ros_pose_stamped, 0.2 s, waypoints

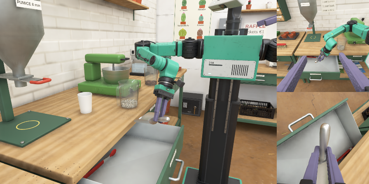R 454 -251 921, 50 -5 -86, 68 -60 43, 16. L 383 80 1290, 7 -93 -35, -100 -8 3, 80. Camera 1154 -49 1246, -89 -37 -28, -38 92 0
right_pose: {position: {x: 0.4544, y: -0.2511, z: 0.9214}, orientation: {x: 0.866, y: 0.425, z: 0.224, w: 0.136}}
right_gripper: {position: 0.0156}
left_pose: {position: {x: 0.3829, y: 0.0801, z: 1.2898}, orientation: {x: 0.610, y: -0.550, z: 0.411, w: 0.394}}
left_gripper: {position: 0.0800}

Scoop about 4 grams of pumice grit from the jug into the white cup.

right_pose: {position: {x: 0.4473, y: -0.2626, z: 0.9615}, orientation: {x: 0.883, y: 0.382, z: 0.234, w: 0.143}}
right_gripper: {position: 0.0000}
left_pose: {position: {x: 0.3825, y: 0.0799, z: 1.2900}, orientation: {x: 0.610, y: -0.551, z: 0.412, w: 0.393}}
